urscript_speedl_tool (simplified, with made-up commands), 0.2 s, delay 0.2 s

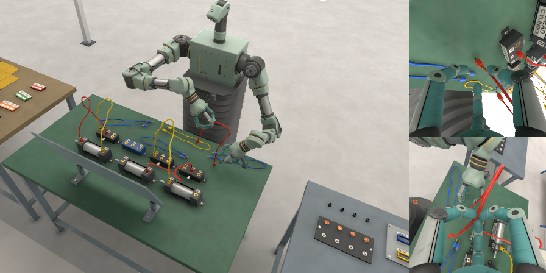R 86 950 1005, 60 71 -37, -53 0 -85, 6, tips 0 -11 132, 8 6 132, -9 7 131. L 166 1152 967, -57 81 12, -51 -23 -83, 40, tips 0 28 147, 24 -14 147, -24 -14 146. Base. Camera 1234, 4 71 70, 100 -6 0

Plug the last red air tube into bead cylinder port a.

right: speedl(in_tool([0.000, 0.000, 0.000, 0.00, 0.00, 0.00]), a=5)
right: rq_move(255)
right: set_thumb([0.000, 0.000, 0.000])
right: set_index([0.000, 0.000, 0.000])
right: set_middle([0.000, 0.000, 0.000])
left: speedl(in_tool([-0.006, 0.001, 0.091, 0.03, -0.02, -0.02]), a=5)
left: rq_move(182)
left: set_thumb([0.000, 0.000, 0.000])
left: set_index([0.000, 0.000, 0.000])
left: set_middle([0.000, 0.000, 0.000])
set_base([0.000, 0.000, 0.00])
